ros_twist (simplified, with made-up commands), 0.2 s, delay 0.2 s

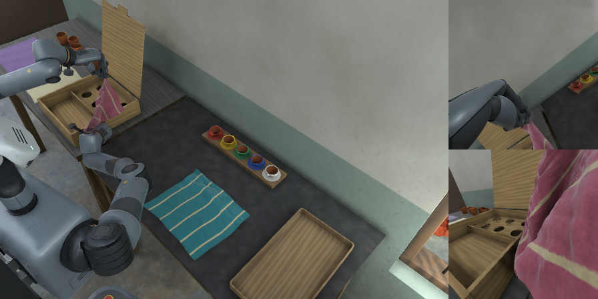R 535 386 840, 6 67 -74, 100 -6 3, 0, tips 5 59 114, 22 33 117, 6 64 130, -14 65 120. L 587 289 1152, 29 -7 -95, -93 22 -30, 0, tips 14 -40 124, 23 -47 124, 6 -48 125, -13 -47 121. Base. Camera -130 -662 1945, 58 36 -73, 53 -85 0

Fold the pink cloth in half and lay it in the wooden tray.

right_twist: {linear: {x: -0.008, y: 0.005, z: 0.000}, angular: {x: 0.00, y: 0.00, z: 0.00}}
right_gripper: {position: 0.000}
right_thumb: {thumb_x: 0.000, thumb_y: 0.000, thumb_z: 0.000}
right_index: {index_x: 0.000, index_y: 0.000, index_z: 0.000}
right_middle: {middle_x: 0.000, middle_y: 0.000, middle_z: 0.000}
right_ring: {ring_x: 0.000, ring_y: 0.000, ring_z: 0.000}
left_twist: {linear: {x: -0.012, y: 0.005, z: -0.001}, angular: {x: 0.00, y: 0.01, z: 0.00}}
left_gripper: {position: 0.000}
left_thumb: {thumb_x: 0.000, thumb_y: 0.000, thumb_z: 0.000}
left_index: {index_x: 0.000, index_y: 0.000, index_z: 0.000}
left_middle: {middle_x: 0.000, middle_y: 0.000, middle_z: 0.000}
left_ring: {ring_x: 0.000, ring_y: 0.000, ring_z: 0.000}
cmd_vel: {linear: {x: 0.001, y: 0.000}, angular: {z: -0.01}}
